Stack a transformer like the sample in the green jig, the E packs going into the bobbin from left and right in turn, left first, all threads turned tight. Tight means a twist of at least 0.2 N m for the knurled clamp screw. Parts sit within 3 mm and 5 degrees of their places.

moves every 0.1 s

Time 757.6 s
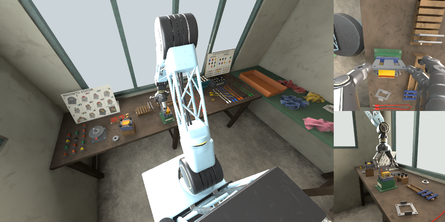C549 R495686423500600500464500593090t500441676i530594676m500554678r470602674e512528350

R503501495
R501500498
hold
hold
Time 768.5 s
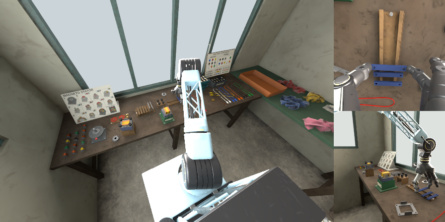C549 R540718485500600500464499593091t500441676i530609669m500555678r470609669e536578392

R474469483i500492505r500492505
R465471477i500492504r500492504
R461473473
R460475472
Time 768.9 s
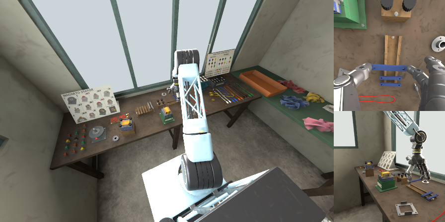C549 R527705476500600501464499593091t500441676i530598675m500555678r470599675e528563385

R463476472i500496502r500496502
R469479467
R477482460e483470475
R487485453e489468472
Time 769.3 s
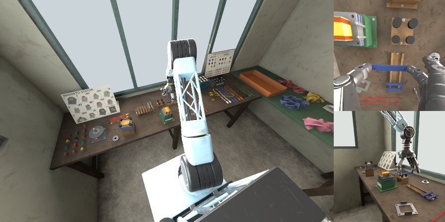C549 R513696462500600501464499593091t500441676i530595676m500555678r470595676e520550375

R495488448
R501491446
R503495447
R503501454
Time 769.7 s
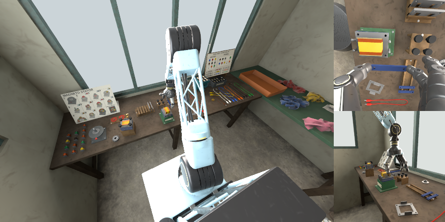C549 R512692440500600501464499593091t500441676i530595677m500555678r470595677e520536363

R504506464
R503508477
R502506488
R501504495
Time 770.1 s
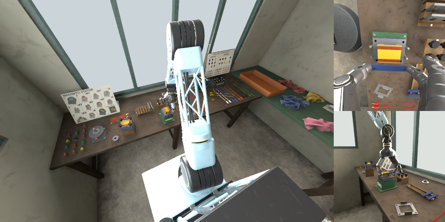C549 R514695429500600501464499593091t500441676i530594677m500555678r470595677e520533359

hold
R500500500499500500500
hold
hold
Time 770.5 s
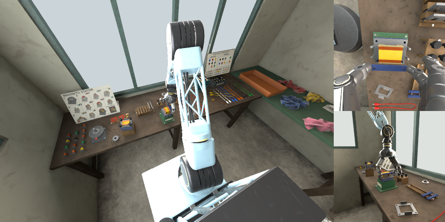C549 R514695429500600500464500593091t500441676i530594677m500555678r470595677e520533360

hold
hold
R499504500
R498509500
R497513500
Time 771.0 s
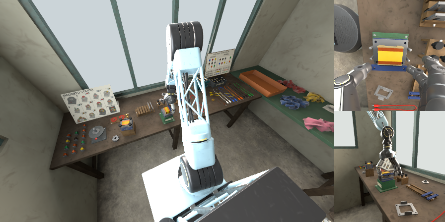C549 R513698429500600500464500593091t500441676i530594677m500555678r470595677e520534361

R497514500
R498512499
R498508499
R499504499
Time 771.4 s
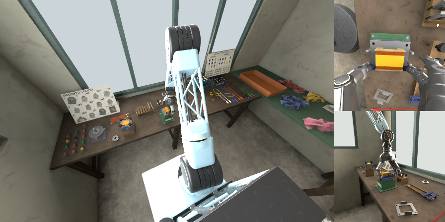C549 R512702429500600500464500593091t500441676i530594677m500555678r470595677e519537364

Rt500508500m500488500
R500501500t500503500m500496500
Rt500499500m500501500
hold
Rt500499500
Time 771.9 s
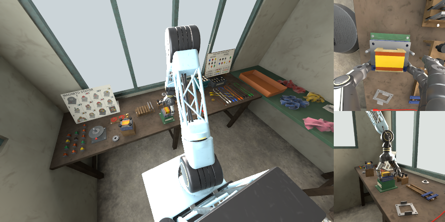C549 R512703429500600500464500593094t500440676i530594677m500557678r470595677e519538364

Rt500499500m500501500
Rt500497501m500503500
Rt500489501i500510495m500508500r500510495
Rt500486500i500517491m500511500r500517491
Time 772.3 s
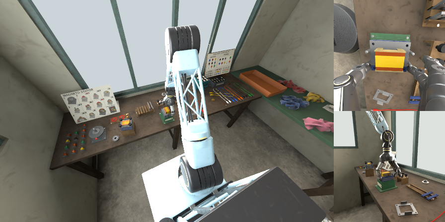C549 R512703429500600500464500593100t500436677i530596676m500560678r470596676e519538364

Rt500488500i500523486m500510500r500522486
Rt500492499i500519487r500519487
Rt500496499i500512491
Rt500499499i500508493r500508493
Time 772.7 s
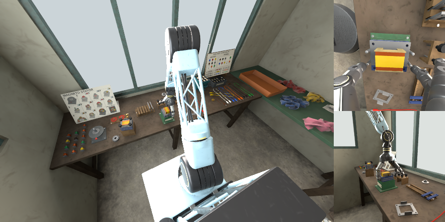C549 R512703429500600500464500593121t500425677i530618663m500569678r470618662e519538364

Rr500504496
Rt500502500i500503497r500503497
Rt500503500i500502498
Rt500503500
Rr500505496
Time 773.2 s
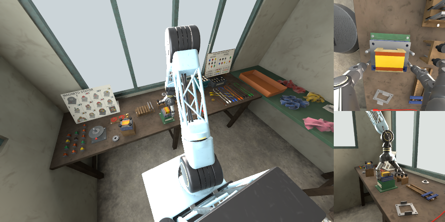C549 R512703429500600500464500593120t500426676i530624657m500569678r470621660e519538364

hold
hold
R500497500r500501499
R500494500
